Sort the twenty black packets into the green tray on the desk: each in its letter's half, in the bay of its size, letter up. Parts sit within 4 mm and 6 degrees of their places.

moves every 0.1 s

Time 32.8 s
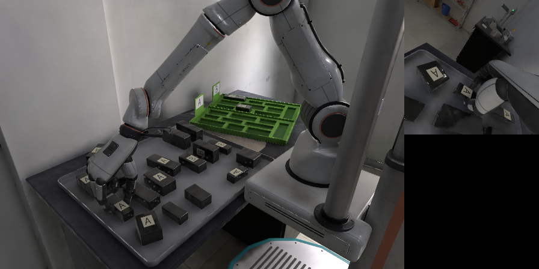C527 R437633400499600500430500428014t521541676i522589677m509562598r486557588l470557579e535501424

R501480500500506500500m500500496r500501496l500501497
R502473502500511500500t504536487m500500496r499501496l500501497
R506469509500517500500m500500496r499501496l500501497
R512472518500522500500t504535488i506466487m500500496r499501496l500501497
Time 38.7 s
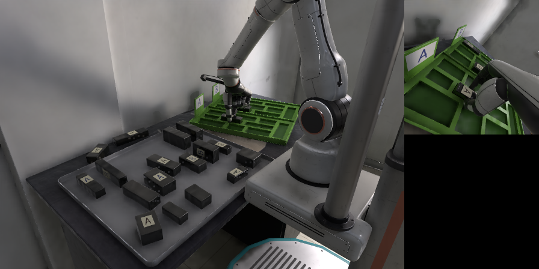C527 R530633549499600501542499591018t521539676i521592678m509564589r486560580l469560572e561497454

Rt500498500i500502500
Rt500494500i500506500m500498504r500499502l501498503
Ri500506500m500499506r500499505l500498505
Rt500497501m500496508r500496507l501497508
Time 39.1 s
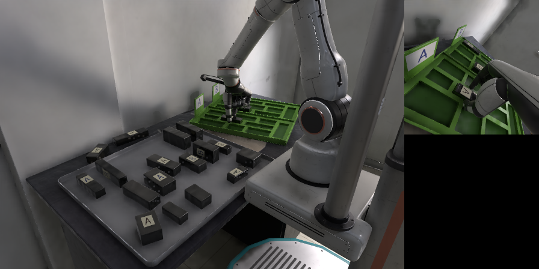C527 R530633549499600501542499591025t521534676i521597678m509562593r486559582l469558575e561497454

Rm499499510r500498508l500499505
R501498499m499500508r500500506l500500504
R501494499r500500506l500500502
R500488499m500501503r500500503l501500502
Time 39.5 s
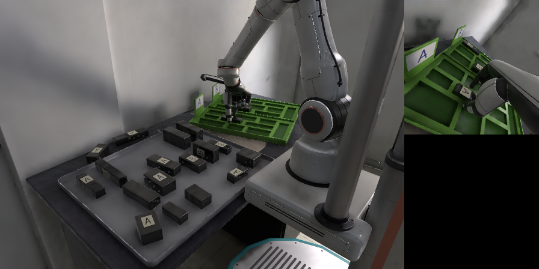C527 R530632549499600501543499591026t521534677i522600678m509561602r486558591l469557581e561496454

R498481497500501500500m500501503r500500503l501500502
R494476491r500500502l501500502
R487476481499501500500l500499502
R478478470499502500500
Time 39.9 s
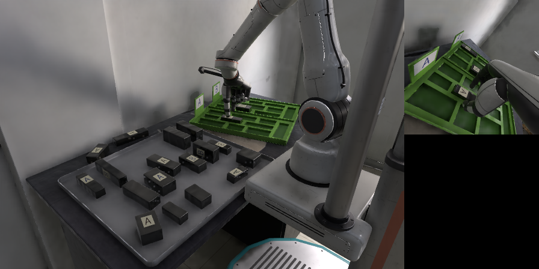C527 R527623545499600501544499590026t521534677i522600678m509562605r486557594l470557583e564494447

R469483458l500499501
R464488451499502500500
R462491448499502500500l501500501
R460491447499502500500
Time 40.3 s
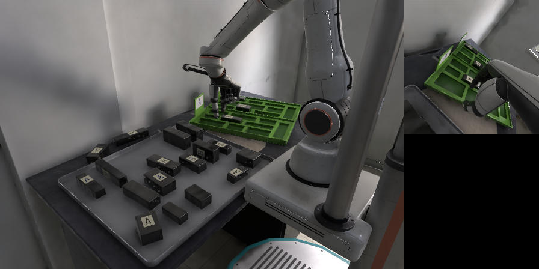C527 R512617525499600502547498588026t521534677i522600678m509562605r486557594l469556584e564491437

R461491447498502500500
R460493447
R460496447498502500500
R460500446
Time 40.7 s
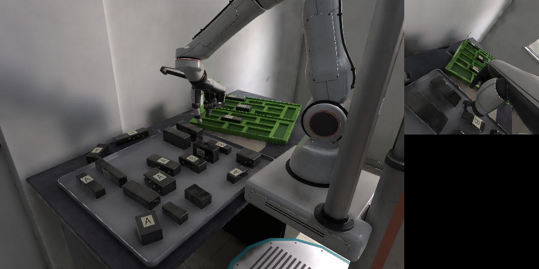C527 R495614503499600503550498587026t521534677i522600678m509562605r486557594l470556585e560491432

R461504447498502501500
R460506446
R460507447497501500500
R461508448497502500500
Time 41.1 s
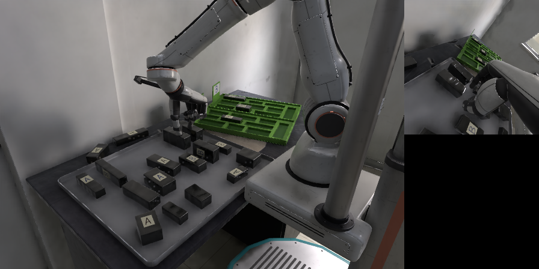C527 R478616479500600502552498585026t521534677i522600678m509562605r486557594l470556585e549495429

R462508449498502501500
R464509451498502501500
R472511462
R481512474
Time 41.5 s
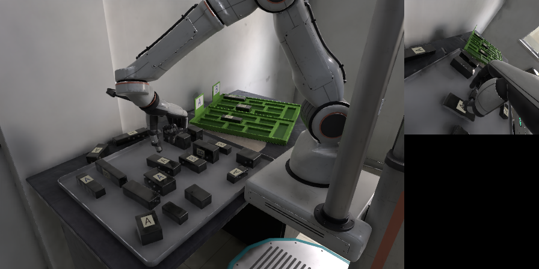C527 R463620459500600502555499584026t521534677i522600678m509562605r486557594l470556585e536500424

R490510485499500501500
R496506493499501501500
hold
R500500501
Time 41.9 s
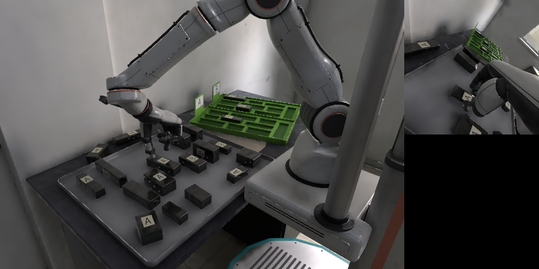C527 R460623455500600501555499583026t521534677i522600678m509562605r486557594l470556585e533503423

hold
hold
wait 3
R502499501
hold
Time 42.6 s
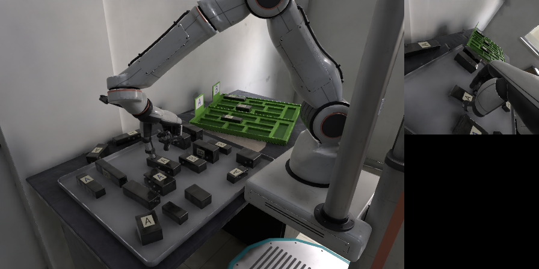C527 R460623455499600501555500583026t521534677i522600678m509562605r486557594l470556585e533503423

hold
hold
R501501500t500496500i500504500
R502504500t500493500i500507500
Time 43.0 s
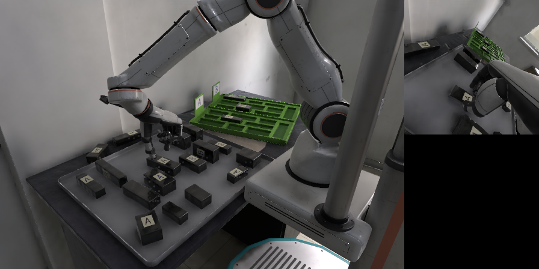C527 R460623455499600501555500583029t521532677i522602678m509562605r486557594l470556585e533503423

R502506500
R501508500
R501513500
R501517500
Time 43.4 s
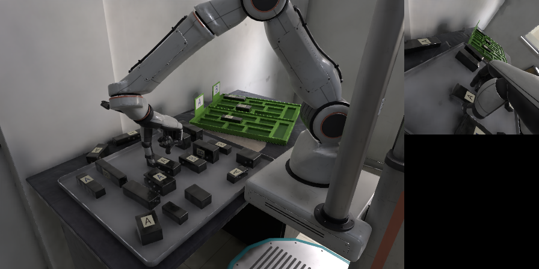C527 R460628455499600501555500583036t521527677i522606678m509562605r486557594l470556585e531504423

R502515500
R501509500500499501500
R501504500
hold
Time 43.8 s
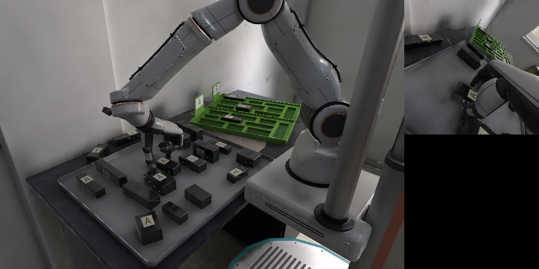C527 R460632455499600501555500584036t521527677i522606678m509562605r486557594l470556585e529505423

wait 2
Rt500508500i499494500
Ri499489500
Rt500507500i500488500
Rt500505500i500494500
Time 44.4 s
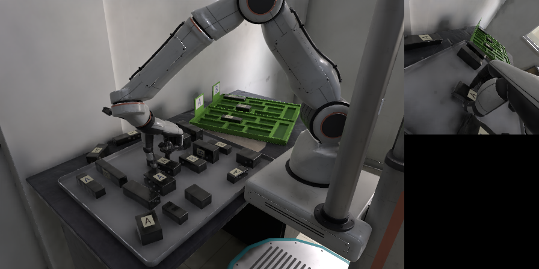C527 R460632455499600501555500584025t521534677i521598678m509562605r486557594l470556585e529505423

Rt500501500
Rt501515496i502485496m500500498r500500498l500500498
Rt503528492i504472491m500500495r500500496l500500496
Rt503534489i505466488r500500496l501500496
R501496500t503535489i505466488m500500495r500500496l501501496
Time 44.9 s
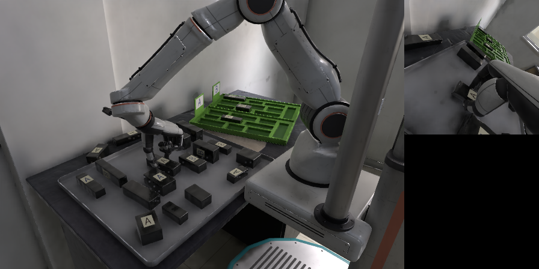C527 R460632455499600501555500584022t521536676i521596678m509562601r486557591l470556581e529505423

R501492500t504536488i506465487m500500496r500500496l501501496
R501484501i506465488m500500496r500500496
R501474501t503534489i505466488m500500496r500501496l500501497
R504468505499499499500t503532490i504467489m500500496r500501496l500501497
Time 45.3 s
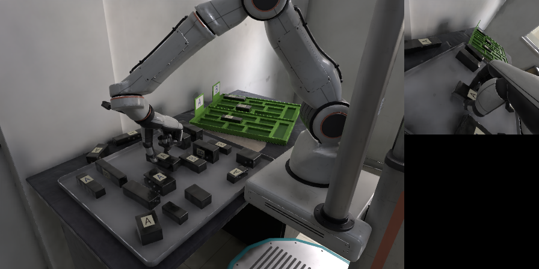C527 R460626455498600501554500584021t521537676i522596678m509562596r486557586l470557577e532503423

R511470512t503531491i505468490m500500496r499501496l500501497
R520474524500498499500t503529492i505471491m500500496r499501496l500501497
R530478537t502527492i503472491m500501497
R538482546500499499500t502526493i502473492m500501497r500502498l500501498
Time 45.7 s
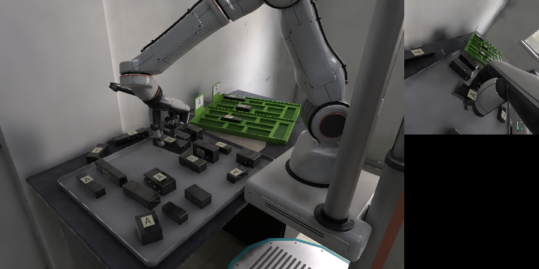C527 R468615465500600500552500585022t521536676i522596678m509562591r486558581l469559573e543497426

R541485550500498499500t502525493i503474492m500502498
R542485551t502524493r500502499
R542485552501499499500i504476493r499502499
R541485551501499499500
